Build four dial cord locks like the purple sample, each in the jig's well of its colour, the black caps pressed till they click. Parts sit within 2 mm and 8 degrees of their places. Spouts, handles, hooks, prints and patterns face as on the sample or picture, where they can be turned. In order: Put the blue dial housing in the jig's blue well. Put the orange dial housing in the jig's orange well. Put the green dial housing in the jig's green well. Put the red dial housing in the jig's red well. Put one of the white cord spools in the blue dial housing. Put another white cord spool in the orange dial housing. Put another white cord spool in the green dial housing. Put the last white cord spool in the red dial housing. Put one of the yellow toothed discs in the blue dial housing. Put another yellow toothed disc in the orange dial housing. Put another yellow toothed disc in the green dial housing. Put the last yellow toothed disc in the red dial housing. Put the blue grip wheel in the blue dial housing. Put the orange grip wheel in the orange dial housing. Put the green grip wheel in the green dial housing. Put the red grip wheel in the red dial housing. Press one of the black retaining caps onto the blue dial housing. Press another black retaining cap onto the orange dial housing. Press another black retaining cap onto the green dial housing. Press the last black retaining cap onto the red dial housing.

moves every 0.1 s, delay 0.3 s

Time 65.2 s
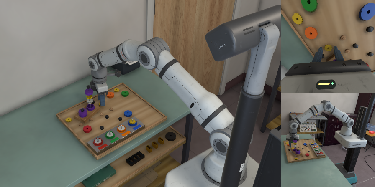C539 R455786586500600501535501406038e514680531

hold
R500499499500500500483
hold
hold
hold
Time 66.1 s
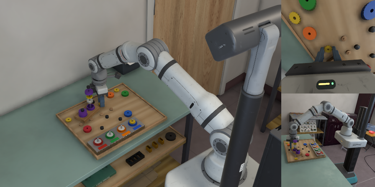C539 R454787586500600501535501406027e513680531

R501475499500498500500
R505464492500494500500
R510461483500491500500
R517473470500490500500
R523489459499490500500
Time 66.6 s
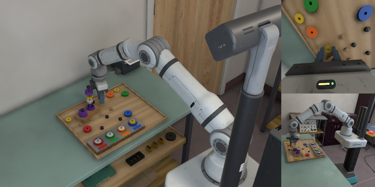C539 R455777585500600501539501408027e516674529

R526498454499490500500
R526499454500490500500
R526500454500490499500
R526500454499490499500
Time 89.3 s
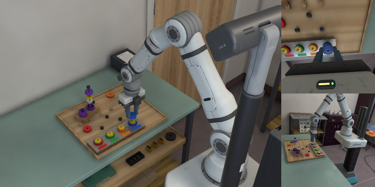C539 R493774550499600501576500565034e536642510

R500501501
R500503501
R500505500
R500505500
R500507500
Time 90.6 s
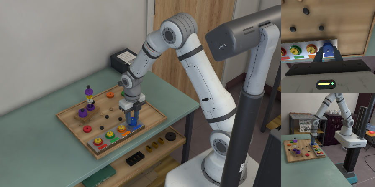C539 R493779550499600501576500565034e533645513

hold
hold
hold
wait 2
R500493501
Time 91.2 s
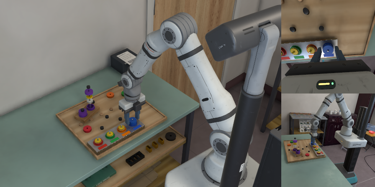C539 R493780550499600501576500565047e533645513

R498482504
R492476514
R484477530500500500503
R477484542
R475493547
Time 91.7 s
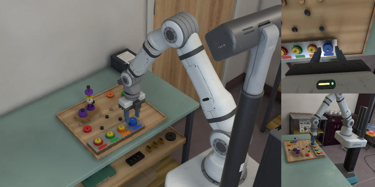C539 R492774551499600501576500565047e535643511

R475498548
R474500548
R474501548
R474502548
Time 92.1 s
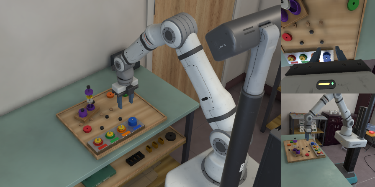C539 R482769570500600500576500565050e531651520

R475507546
R476516544
R482522534
R490524519
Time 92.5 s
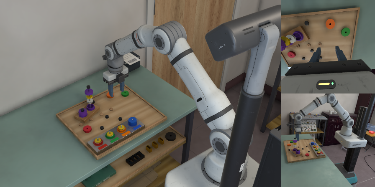C539 R471769590500600500576500565050e524667532

R495518507
hold
R500502500
hold
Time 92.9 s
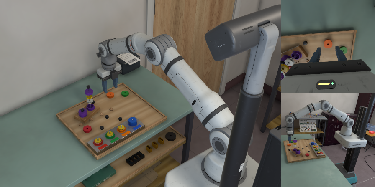C539 R464779602500600500576500565050e520682539

hold
R500508500
R500516500
R500516500
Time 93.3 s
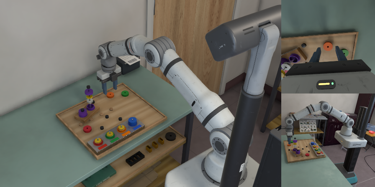C539 R464780603499600501576500565050e520682539

R500509500
R500504499
hold
hold
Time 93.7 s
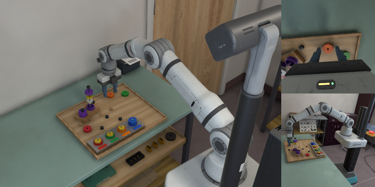C539 R464786603499600501576500565050e519685540

R500499500500500500480
hold
hold
hold
hold
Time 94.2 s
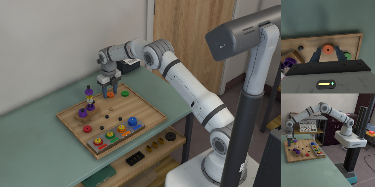C539 R464786603499600501576500565049e519685540

hold
R500498499
R501487498500500500495
R502476493
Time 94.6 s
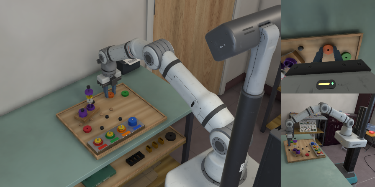C539 R464786603499600501576500565033e519685540

R506472478
R511475461
R514483451
R515492448
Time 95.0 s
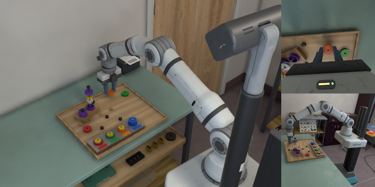C539 R465778598499600501576500565033e521677536

R514498447
R514500447
R514500446
R514500446
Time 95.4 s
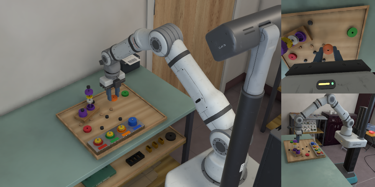C539 R471774576499600501576500565033e525659524

R514500447
R514499450
R512499460
R508500471
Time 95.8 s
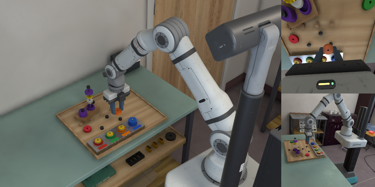C539 R477774553499600501576500565033e528648512

R504500485
hold
hold
hold
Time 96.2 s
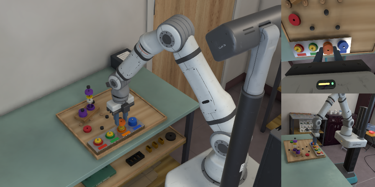C539 R481774540499600501576500565033e530643505

R500502500
R500505500
R499505500
R499505501
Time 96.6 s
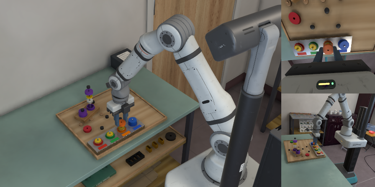C539 R481774540499600500576500565033e530643505

R500507500
R501509500
R500509500
R500506500
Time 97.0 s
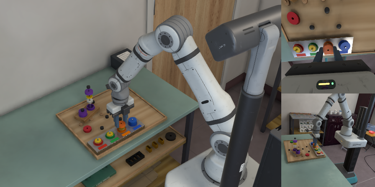C539 R481777540499600500576500565033e528645506

R500503500
hold
hold
R500500500500500500513
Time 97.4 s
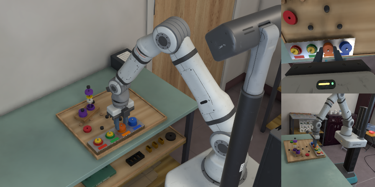C539 R481779540499600501576500565033e527646507

hold
hold
hold
R500494500
R500483501
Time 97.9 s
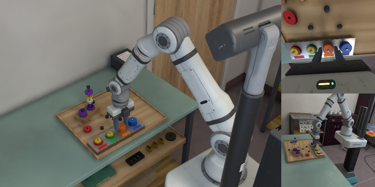C539 R481779540499600501576500565046e527646507

R501479512
R501483531
R501491545500500500503
R501496551
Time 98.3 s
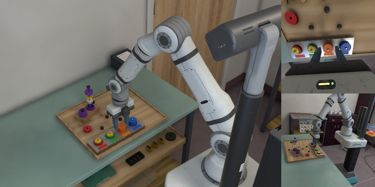C539 R481775540499600501576500565046e530644506

R501499551
R501500551
R501500551
R501500551
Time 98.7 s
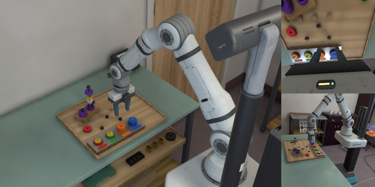C539 R481771560499600500576500565049e531648516

R501500551
R501500551
R500503549
R500510546
